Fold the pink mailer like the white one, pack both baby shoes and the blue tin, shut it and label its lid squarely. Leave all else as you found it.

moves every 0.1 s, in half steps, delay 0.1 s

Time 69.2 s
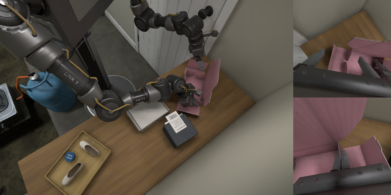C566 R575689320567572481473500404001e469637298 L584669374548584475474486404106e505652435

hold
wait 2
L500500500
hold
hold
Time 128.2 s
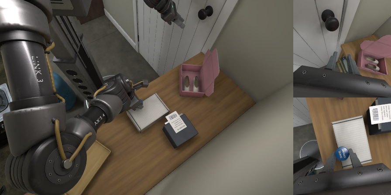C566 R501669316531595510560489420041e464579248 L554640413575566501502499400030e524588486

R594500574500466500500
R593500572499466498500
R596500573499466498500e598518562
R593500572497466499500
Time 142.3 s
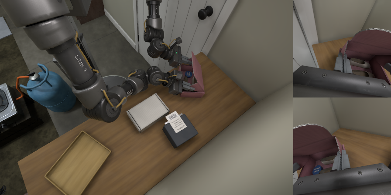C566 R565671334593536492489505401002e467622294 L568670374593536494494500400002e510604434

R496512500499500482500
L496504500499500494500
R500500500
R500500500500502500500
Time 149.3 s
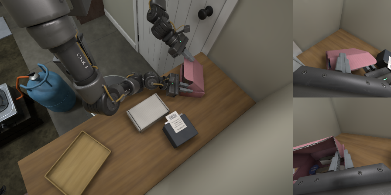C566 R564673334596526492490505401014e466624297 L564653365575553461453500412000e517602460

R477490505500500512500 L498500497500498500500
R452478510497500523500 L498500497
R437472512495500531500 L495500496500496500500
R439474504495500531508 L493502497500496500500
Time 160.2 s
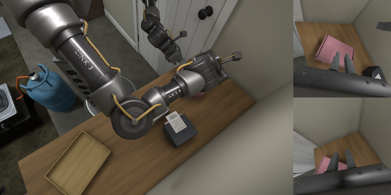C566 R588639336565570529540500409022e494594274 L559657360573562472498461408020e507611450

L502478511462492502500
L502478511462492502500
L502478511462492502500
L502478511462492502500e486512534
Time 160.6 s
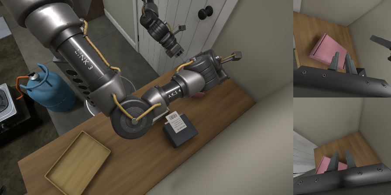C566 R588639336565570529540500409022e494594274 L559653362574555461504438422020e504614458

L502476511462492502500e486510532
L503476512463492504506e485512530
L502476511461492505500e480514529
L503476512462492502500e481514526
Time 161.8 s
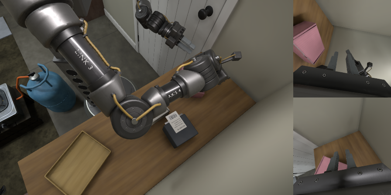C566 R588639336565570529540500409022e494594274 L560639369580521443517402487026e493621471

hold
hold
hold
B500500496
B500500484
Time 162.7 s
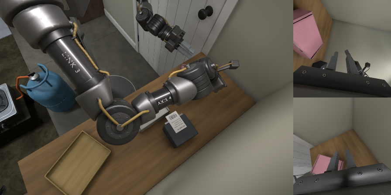C566 R581639319568570522530500405022e477594266 L557639355573521435515402486026e502621461

L498500497 B500500429
B500500434
B500500442
B500500454
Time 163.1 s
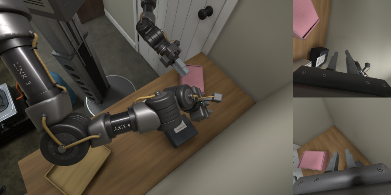C566 R561639290571570508511501401022e450594259 L546639329559521422512402483026e513621445

R502500503 L502498503 B500500469
B500500487
R506500506 L503500505
hold
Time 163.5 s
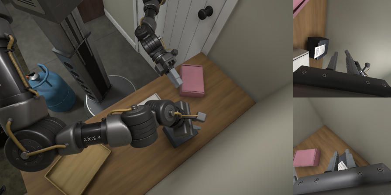C566 R553639280572570503503501400022e443594258 L540639320553521418511402482026e515621440

L502500503
hold
hold
hold
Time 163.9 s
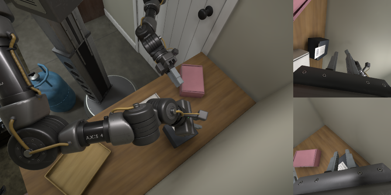C566 R554639281572570503504500400022e443594258 L541639321553521418511402482026e515621441

hold
hold
R501504502 L501504502
R500516500e500516500 L500516500e500516500
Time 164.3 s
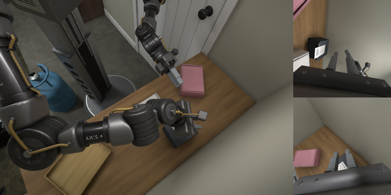C566 R554639281572570503504500400022e443594258 L541639321553521418511402482026e515621441

R500534500e500534500 L499534498e500534500
R500550500e498548501 L499550498e497548499
R500554500e498550501 L500554500e496548500
R500552500e498550501 L501552502e498548501
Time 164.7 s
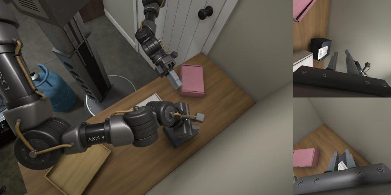C566 R554646281572570503504500400022e443602259 L541646321553521418511402482026e515629441

R500548500e500548500 L498548501e500548500
R500546500e500548500 L498546501e500548500
R500542500e500544500 L500540500e502546499
R500530500e502538496 L500530500e504540500
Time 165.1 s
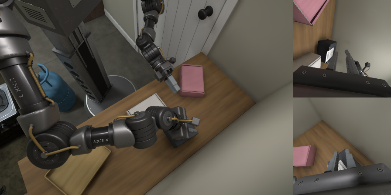C566 R554656281572570503504500400022e443612259 L541656321553521418511402482026e515638441

hold
hold
hold
hold
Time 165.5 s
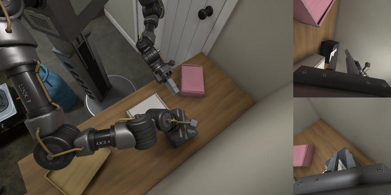C566 R554659281572570503503500400022e444614258 L541659321553521418511402482026e516641441

hold
L500510493500516500500
L500520484500532500500
L501528483500542500500
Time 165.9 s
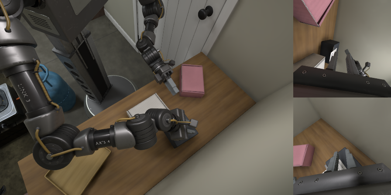C566 R554659281572570503504501400022e443614258 L540660320548521415509402481026e519639442

L499528482498542501500
L498528485501544502500
L497528483501544502500e550460491
L498528485500544500500e546460479
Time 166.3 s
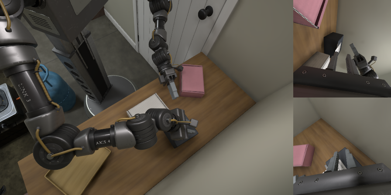C566 R554659281572570503504500400022e443614258 L540665317522521405504402480026e529632443

L496528486500540500500e536466471
R500500500 L498518492501526502500
hold
hold
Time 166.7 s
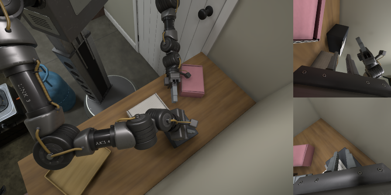C566 R554659281572570503504500400022e443614258 L540670314500521402500402479026e534628439

hold
hold
hold
L502512464
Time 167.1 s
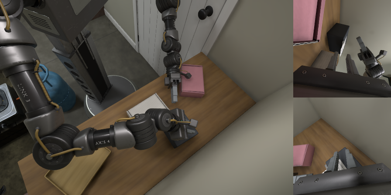C566 R554659281572570503504500400022e443614258 L540670314500521402500402479026e534628439

L501520432499502498500
L496516420
L499508440
L498502466
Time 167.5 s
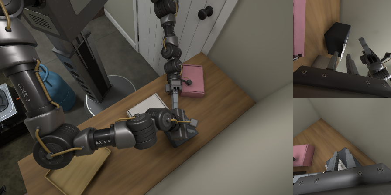C566 R554659280572570503503500400022e443614258 L540673303499520402499402480026e529628425

hold
L501498502
L501498502500500500474
hold
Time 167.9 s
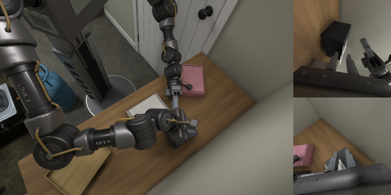C566 R554659281572570503504500400022e443614258 L540673300499520402499402480026e529628423

hold
hold
hold
hold
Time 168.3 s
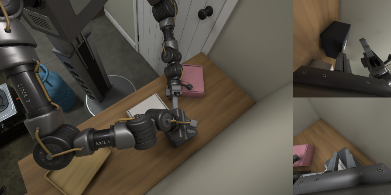C566 R554659281572570503504500400022e443614258 L540672300499520402499402480000e529628423

L499500503
L499482510
L499464522e529486536
L501454544
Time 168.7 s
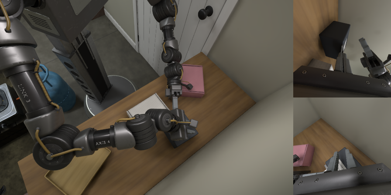C566 R554659280572570503504501400022e443614258 L540670301499520402499402480000e531627426

L501458560
L502466576
L499474580500500500500
L499486557
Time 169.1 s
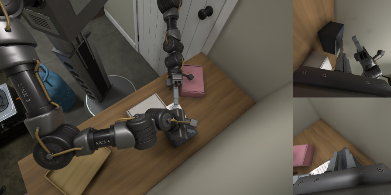C566 R554659281572570503504500400022e443614258 L540662313500521402499402479000e537625442

L498494524
hold
hold
hold
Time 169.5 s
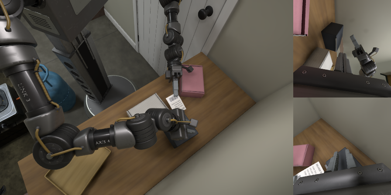C566 R554659281572570503504500400022e443614258 L540661318500521402499402479000e537625446

R511502530499494503500 L510502520500486500500e494508520
R526506562498486508500 L521502543500470500500e481520542
R533506581496482509500 L528504558498460501500e468528552
R533506581496482509500 L531502559498460501500
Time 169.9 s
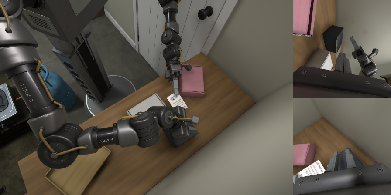C566 R557660288569572507509500400022e451614262 L542661323512521403502402479000e534628452

R532508579497482511500 L530504557500460500500
R531508575497482511500 L528504553500460500500
R529508576497484511500 L527504556500460500500
R530508577499484510500 L528504558500460500500
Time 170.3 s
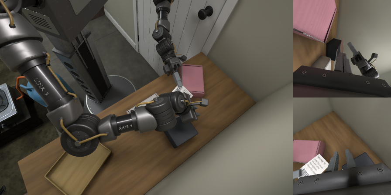C566 R563661303563577513522499402022e463614269 L548662334537521410508402481000e526634459

R533506581499482510500 L527504561500458500500e454532514
R532508579496482509500 L528504558499458498500
R529506576496482509500 L527502556499460498500
R529508576497482511500 L526502559500460500500
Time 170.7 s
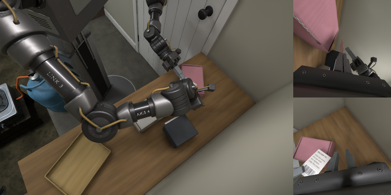C566 R569663319556581518533499406022e476612279 L554663346561521423513402484000e516640462

R529506576499482510500 L525502560500460500500
R529506571498484508500 L523504557499462498500e456524485
R518504545499490505500 L516502537499474498500e473514486
R507502519
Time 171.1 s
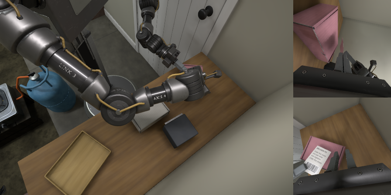C566 R575664333548584524544500410022e486608290 L558664358578521441517402487000e508644460

hold
hold
L499500498
R504502514 L504510500
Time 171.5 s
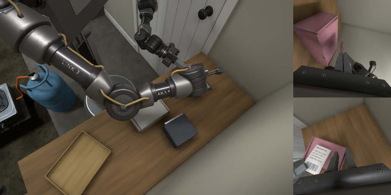C566 R575664334548585524544500410022e486608290 L559664358580521443517402488000e508645460

R510510540 L512524500
R514518562 L518536499500498500500
R515522568498500501500 L521542499
R512526565 L516534500
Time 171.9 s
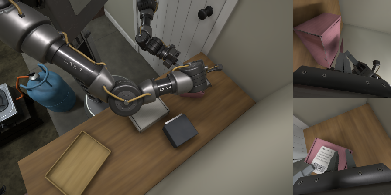C566 R577667342547585524544500410022e490609298 L561669358580520444517402488000e507645458

R503534559 L507518500
R497542546
R497542523
R499532505 L500500500500500500512
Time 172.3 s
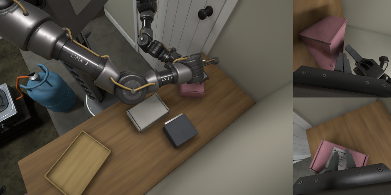C566 R578674353547585523544500410022e490612305 L563672358580521444517402488000e507645458

R499518498
hold
hold
hold
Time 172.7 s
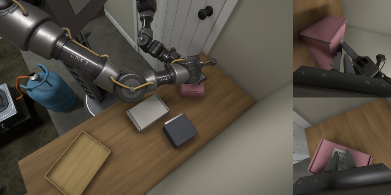C566 R578676353548585523544500410022e490612305 L562672358580520444517402488012e507645458

hold
L502500499
hold
hold
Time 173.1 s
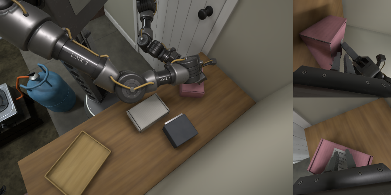C566 R578676353548585523544499410022e490613305 L562672358580520444517402488012e507645458

hold
hold
L503500498
hold
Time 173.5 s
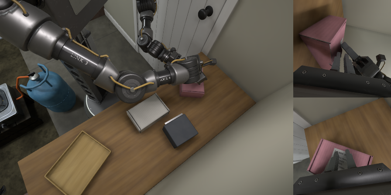C566 R578676353548585523544499410022e490613305 L563672358580520444517402488012e507645458

hold
hold
hold
hold
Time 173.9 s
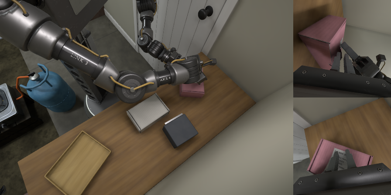C566 R578676353548585523544499410022e490613305 L563672358580520444517402488012e507645458

L464496515
R500508500 L430492535501500502509e467510534
R499500498e504494495 L422486564e465506558
R497492499e505490492 L443478584500500500518e475494578
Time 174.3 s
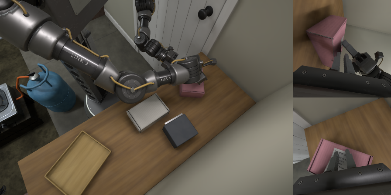C566 R578676353548585523544499410022e490612305 L554671362580521444517402488012e503646464

R499482498 L459474598e478486591
R497476502 L464474594e483480588
R470484504 L473482563
R447496504
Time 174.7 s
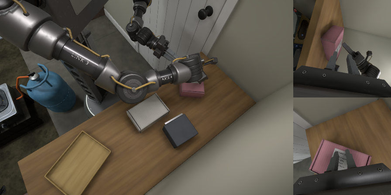C566 R577673353547585523544500410022e490611303 L545666380580521444518402488030e499643480

R452520501 L499498503
R480534498
R498532501500498500500
R502510503 L501502502
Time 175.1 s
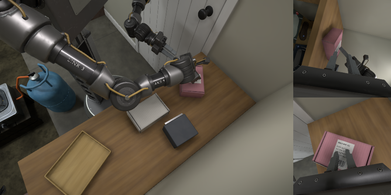C566 R570676353548585523544500410022e485616300 L545665381580521444517402488030e499643480

R499490503
R495472503
R473472502
R448490503
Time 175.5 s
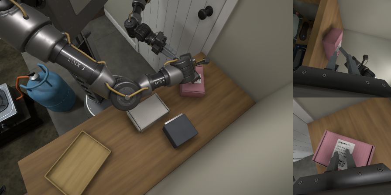C566 R570673354547585523545500411022e485616299 L545666381580521444517402488030e499643480

R454520505
R479536504
R497532499
hold
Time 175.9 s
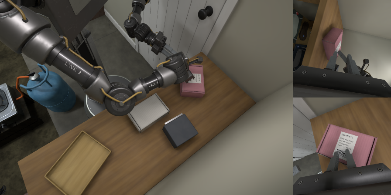C566 R562676355548585524545500411022e481620297 L545666381580521444517402488030e499643480

hold
hold
R499474491 L501498502
R496444481501500502518 L500496504500500500515
